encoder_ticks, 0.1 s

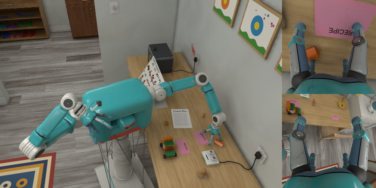R joints 87 73 -11 127 -68 93 -37, 315 -182 533, 51 55 -67, 62 -77 -16, 126, tips 0 -73 123, 72 0 123, 0 72 123, -72 0 123. L joints 23 100 -59 93 -77 53 -138, 297 610 25, -4 -5 -100, -72 -69 6, 126, tips 0 73 123, 73 0 123, 0 -72 123, -73 0 123. Torso joints 411. Base. Camera 1045 -333 1412, -67 32 -67, 43 90 1
3042,2875,1926,3491,1277,3103,1630,126,0,-73,123,72,0,123,0,72,123,-72,0,123,2314,3180,1372,3111,1177,2656,474,126,0,73,123,73,0,123,0,-72,123,-73,0,123,411,0,0,2048

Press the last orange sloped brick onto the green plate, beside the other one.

3042,2875,1927,3492,1277,3103,1630,126,0,-73,123,72,0,123,0,72,123,-72,0,123,2322,3209,1384,3122,1200,2677,463,126,0,73,124,73,0,123,0,-72,123,-73,0,123,411,0,0,2048
